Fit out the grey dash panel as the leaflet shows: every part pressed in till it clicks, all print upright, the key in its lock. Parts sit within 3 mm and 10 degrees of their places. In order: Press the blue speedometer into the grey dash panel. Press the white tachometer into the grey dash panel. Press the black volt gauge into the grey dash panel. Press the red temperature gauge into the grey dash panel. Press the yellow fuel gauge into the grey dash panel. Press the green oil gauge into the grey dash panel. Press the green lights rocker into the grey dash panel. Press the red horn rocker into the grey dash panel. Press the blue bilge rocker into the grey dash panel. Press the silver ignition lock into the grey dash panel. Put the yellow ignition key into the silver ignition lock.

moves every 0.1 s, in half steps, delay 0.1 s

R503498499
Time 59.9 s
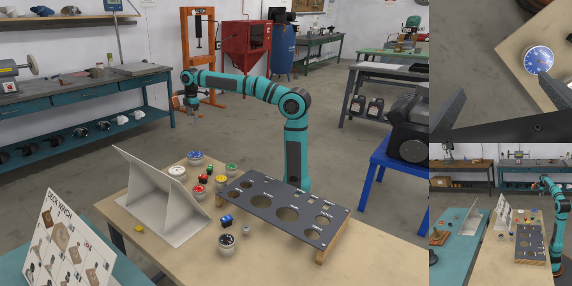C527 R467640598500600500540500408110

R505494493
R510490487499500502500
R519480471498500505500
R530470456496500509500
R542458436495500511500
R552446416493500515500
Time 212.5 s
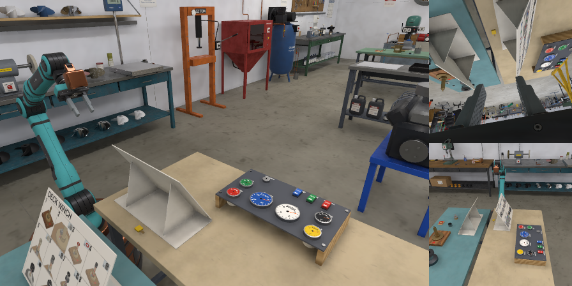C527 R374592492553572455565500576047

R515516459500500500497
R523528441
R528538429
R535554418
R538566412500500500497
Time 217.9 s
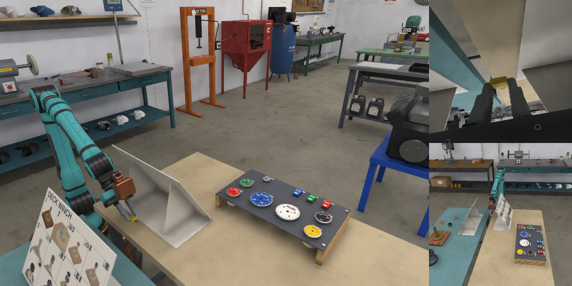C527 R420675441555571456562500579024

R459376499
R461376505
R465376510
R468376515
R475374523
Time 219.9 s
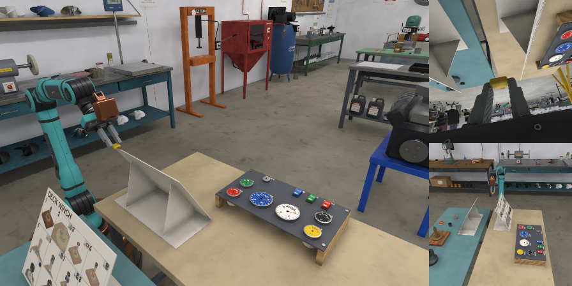C527 R413608455555571456561501579024

R544484544486482511500
R564484560479474515500
R579484572475468520500
R592490577470462524500
R601498576466458526500
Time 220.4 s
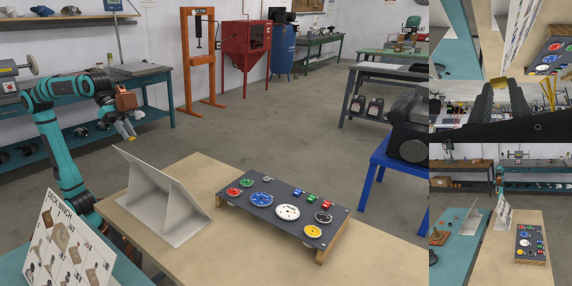C527 R426605466555571456546519587024

R604504571465454528500
R603510568464452530500
R602516562465452528500
R600518556465454528500
R599522550465454529500
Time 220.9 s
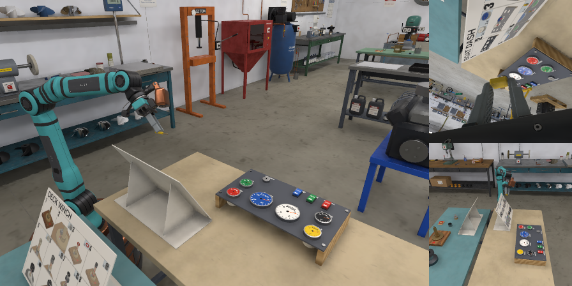C527 R449607481554571455507550587024

R598524547465454529500
R595526545464452530500
R594526541464454528500
R593528537464454529500
R593528536465454528500
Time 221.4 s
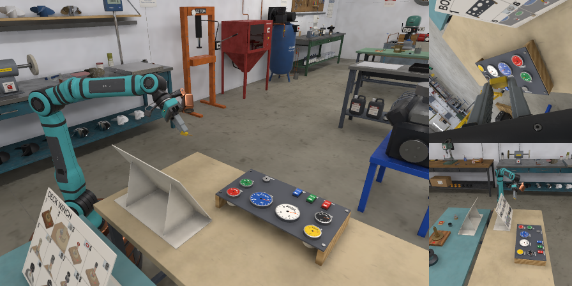C527 R471613491554571455465568565024

R592530534465454530500
R592528531464454530500
R593532527464454529500
R595532524464454529500
R594534522465454529500
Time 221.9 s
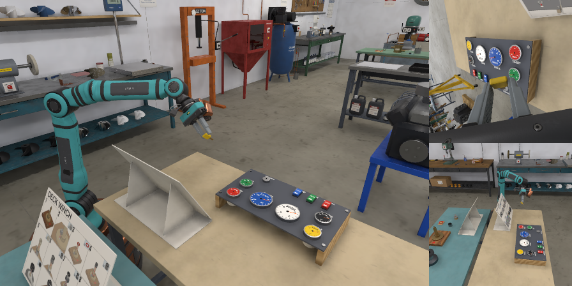C527 R492620498553571454432568526024

R594534519465454530500
R596538514465454530500
R599540511463454530500
R604542509464454530500
R605544506465454528500
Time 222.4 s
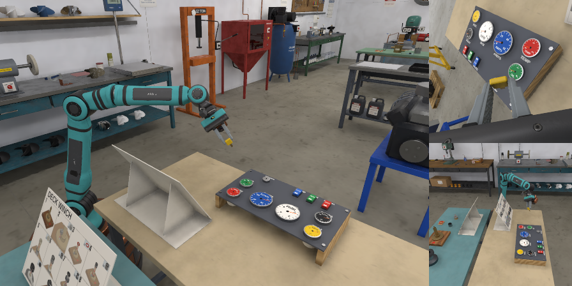C527 R515629502553571453416551481024

R608550501465454530500
R608554498465454530500
R607562493467456528500
R601570489468458528500
R590580489471462524500
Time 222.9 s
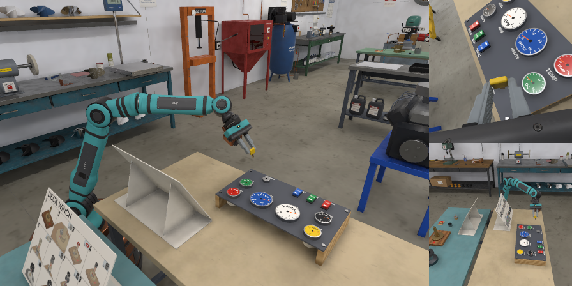C527 R539642502553571453421520442024

R577584487473466522500
R555582490481476515500
R534572491489486509500
R513554496
R503534497
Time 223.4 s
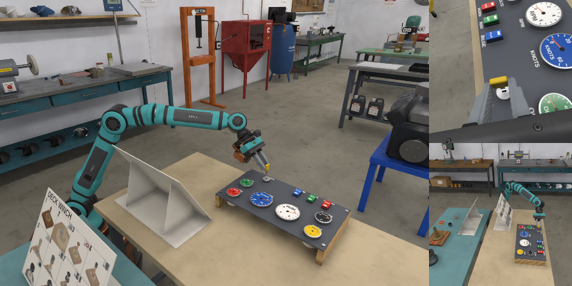C527 R554661499553571453433500426024

R497516500
R497506500
hold
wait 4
R497494500
R496494498
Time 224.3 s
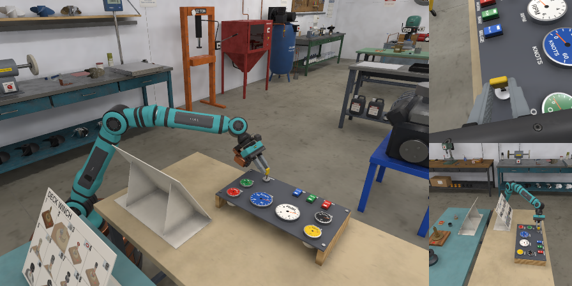C527 R554664499553571453433500425024

hold
hold
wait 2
R497500503500498500500
R496502504
R496506504
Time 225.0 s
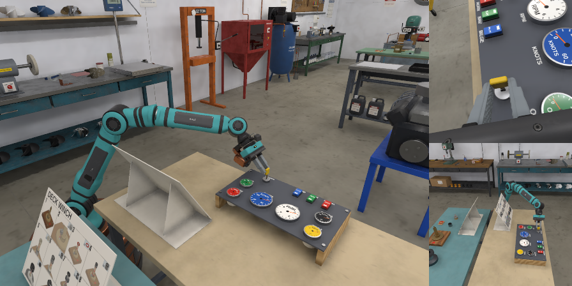C527 R554664499553571453434500425024

R496508501
R496510501
hold
hold
hold
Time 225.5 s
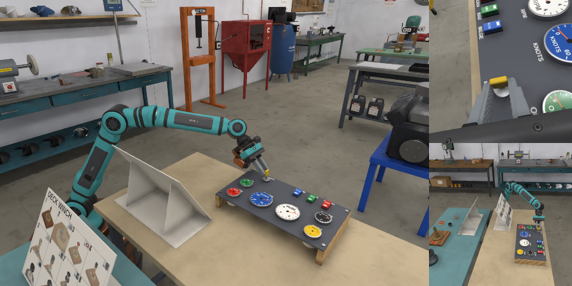C527 R554667500553571453434500425024

R497498500
R497502500
R497506500
R497510500
R497512500
R497514500
R497512500
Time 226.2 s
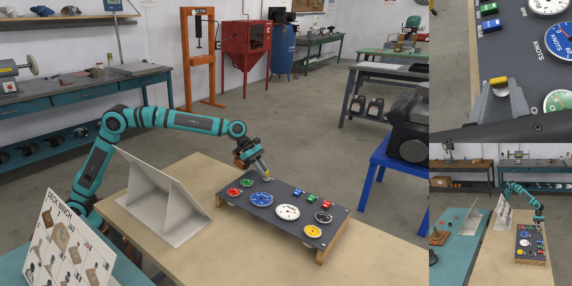C527 R554668500553571453434500425024

R497512500
R497516500
R498518501
R497516500
R497518500
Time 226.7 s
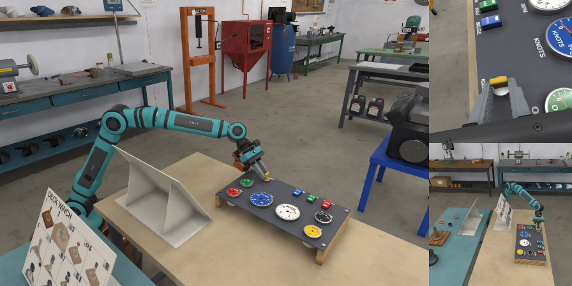C527 R554671500554570453434500425024

R497498500500500500500
R497498500501500502500
hold
hold
hold
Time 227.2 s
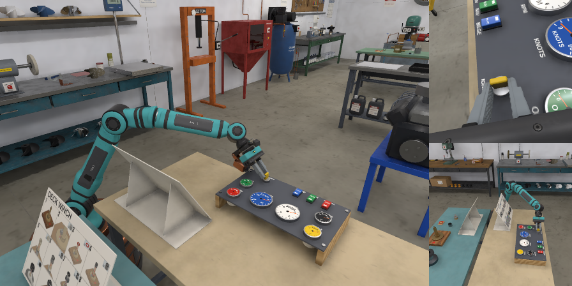C527 R554671500554570453434500425024

hold
R497498500501500502516
hold
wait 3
R496490501
R496482501
